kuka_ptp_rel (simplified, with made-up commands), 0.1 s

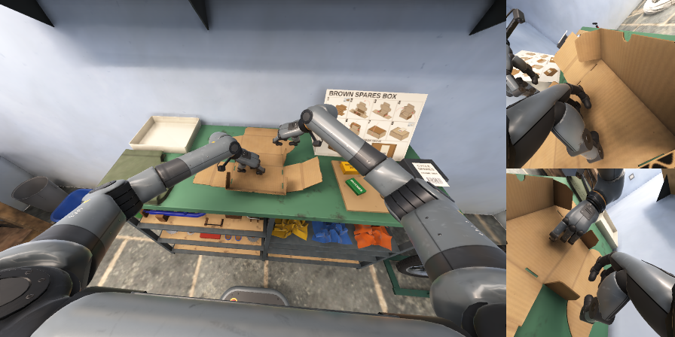R joints 53 35 -43 74 77 -58 -57, 705 -98 99, 32 -4 -95, 13 99 0, 15, tips 18 24 108, 26 67 109, 6 44 75, -13 41 67. L joints 45 36 -53 83 80 -53 -53, 609 50 4, 18 -2 -98, -4 100 -2, 28, tips 17 -16 108, 27 -77 109, 6 -44 75, -13 -40 67. Torso joints 718. Base. Head 4 50. Camera 122 7 609, 64 4 -76, 7 -100 0

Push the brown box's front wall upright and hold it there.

R: PTP_REL {A1 -0.35, A2 -1.31, A3 -0.35, A4 -2.27, A5 -0.03, A6 1.16, A7 -1.64}
R: GRIP(13.0)
R: SET_thumb({thumb_x 0.0, thumb_y -2.3, thumb_z 0.8})
R: SET_index({index_x 1.0, index_y 3.6, index_z 1.8})
R: SET_middle({middle_x 0.0, middle_y 1.0, middle_z 2.8})
R: SET_ring({ring_x 0.0, ring_y -1.0, ring_z 2.0})
L: PTP_REL {A1 0.00, A2 -0.02, A3 0.03, A4 -0.12, A5 0.10, A6 -0.01, A7 -0.14}
L: GRIP(36.0)
